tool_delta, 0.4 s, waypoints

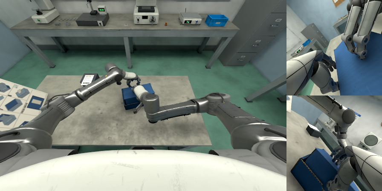R -41 562 373, -8 95 32, -46 -32 83, 61, tips 12 12 134, 26 90 136, 7 88 135, -11 44 67. L -73 606 504, 9 100 2, -91 9 -42, 41, tips 14 -22 134, 25 -79 136, 7 -80 135, -11 -43 71. Base. Head 0 56. Camera 676, 0 83 56, 100 0 0

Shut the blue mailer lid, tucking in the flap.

R501494504528508498477t500510499i500495499m500496500r500500500 L500500500500500500499i500500500r500500499 B500500500
